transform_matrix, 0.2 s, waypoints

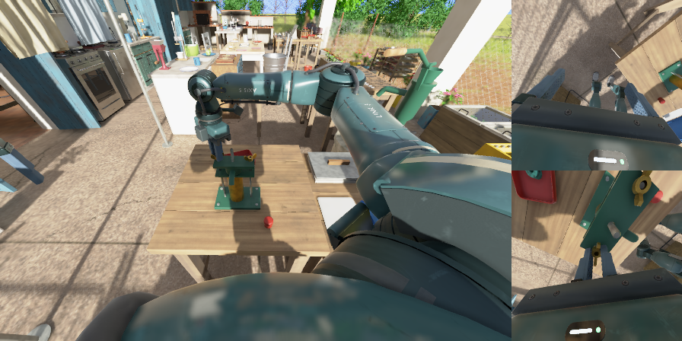R 522 -196 228, 0 1 -100, -99 -15 0, 16. L 541 232 329, 0 0 -100, 0 -100 0, 110. Base. Head -35 43. Camera 97 -48 570, 59 -42 -69, -58 -82 0
right matrix: 0.146 -0.989 -0.003 0.522 -0.989 -0.147 0.009 -0.196 -0.009 0.001 -1.000 0.228; gripper: 0.016
left matrix: 1.000 0.000 -0.001 0.541 0.000 -1.000 0.000 0.232 -0.001 0.000 -1.000 0.329; gripper: 0.110
base: 0.000 0.000 0.000
head: -0.615 0.757

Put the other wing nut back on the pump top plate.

right matrix: 0.146 -0.989 -0.003 0.522 -0.989 -0.146 0.009 -0.196 -0.009 0.002 -1.000 0.225; gripper: 0.000
